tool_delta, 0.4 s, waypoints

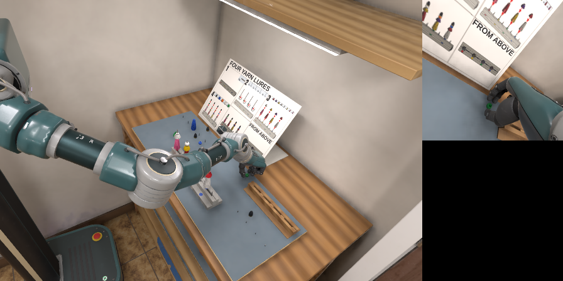R 205 720 653, 0 100 -1, 87 0 49, 19, tips 15 30 125, 24 63 126, 6 65 125, -10 40 66, -21 39 60. Camera 750, 6 66 75, 100 -10 0

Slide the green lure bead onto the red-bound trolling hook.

R500500504500500500481t500508500i500488499m500492500r500500500l500500500
